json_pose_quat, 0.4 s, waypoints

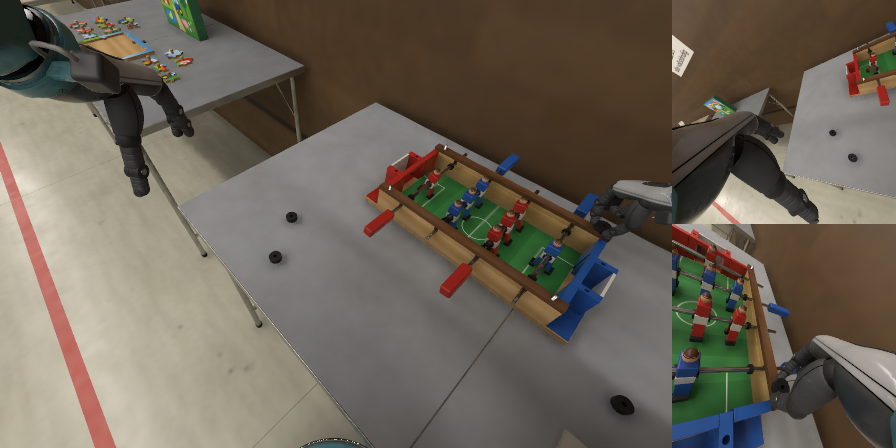R 571 -481 97, -1 1 -100, 100 8 -1, 8, tips 12 30 123, 17 63 125, 7 44 64. L 448 245 319, -3 0 -100, -100 0 3, 96, tips 15 12 123, 21 -106 124, 4 -106 125. Base. Camera 161 6 554, 63 5 -77, 8 -100 0
{"right": {"position": [0.571, -0.481, 0.097], "rotation": [0.005, -0.678, -0.735, -0.001], "gripper": 0.008, "thumb": [0.012, 0.030, 0.123], "index": [0.017, 0.063, 0.125], "middle": [0.007, 0.044, 0.064]}, "left": {"position": [0.448, 0.245, 0.319], "rotation": [0.009, 0.707, -0.707, -0.009], "gripper": 0.096, "thumb": [0.015, 0.012, 0.123], "index": [0.021, -0.106, 0.124], "middle": [0.004, -0.106, 0.125]}, "base": [0.000, 0.000, 0.000]}

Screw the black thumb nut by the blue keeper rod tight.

{"right": {"position": [0.572, -0.486, 0.098], "rotation": [0.002, -0.861, -0.508, 0.000], "gripper": 0.000, "thumb": [0.012, 0.054, 0.114], "index": [0.020, 0.038, 0.114], "middle": [0.007, 0.044, 0.063]}, "left": {"position": [0.448, 0.244, 0.319]}, "base": [0.000, 0.000, -0.001]}
